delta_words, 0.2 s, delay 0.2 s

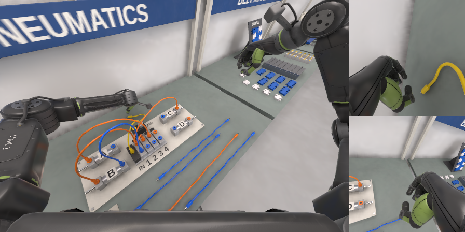R 252 234 417, -26 97 0, 0 0 100, 7, tips 17 31 107, 18 63 108, 7 43 74, -10 40 66, -22 39 59. L -291 540 501, -48 88 -4, 5 -2 -100, 7, tips 18 -31 106, 18 -63 108, 6 -44 74, -10 -40 66, -21 -39 60. Base. Head 0 50. Camera 1443, 0 77 64, 100 0 0

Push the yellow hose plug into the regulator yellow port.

R right 0 open 1t500500500i500500500m500500500r500500500l500500500 L right 17 down 39 near 16 cw 1 tipright 1t500501499i500500500m500500500r499500500l500500501 B500500500
